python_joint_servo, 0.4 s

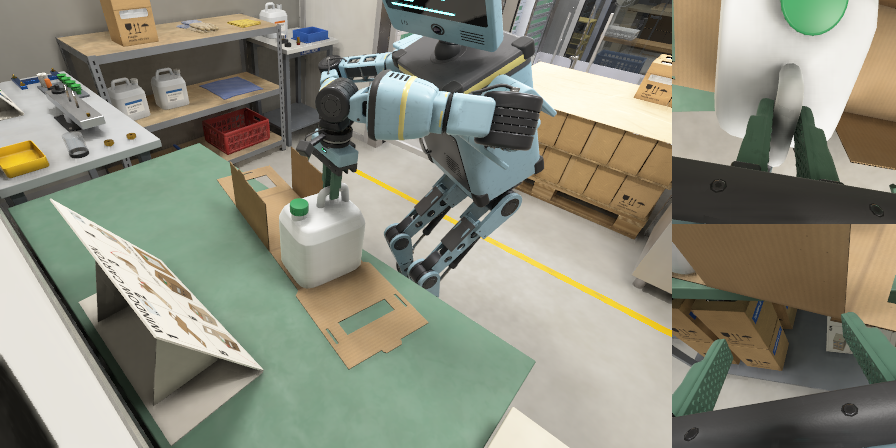R joints 100 52 -95 133 -164 40 64, 472 -62 877, 59 65 -49, 73 -68 -3, 90. L joints -28 136 62 91 -68 85 54, 552 283 1018, 3 0 -100, 24 -97 1, 18. Torso joints 374. Base. Camera 796 964 1503, -28 -73 -63, -94 32 4
right.servo_j([1.738, 0.900, -1.661, 2.314, -2.870, 0.698, 1.120])
right.gripper.move(0.090)
left.servo_j([-0.482, 2.379, 1.082, 1.586, -1.184, 1.478, 0.949])
left.gripper.move(0.018)
torso.move(0.374)
base.move(0.000, 0.000, 0.000)

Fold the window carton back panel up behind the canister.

right.servo_j([1.370, 0.928, -1.429, 2.131, -2.861, 0.375, 0.774])
left.servo_j([-0.493, 2.379, 1.074, 1.585, -1.188, 1.474, 0.949])
left.gripper.move(0.000)
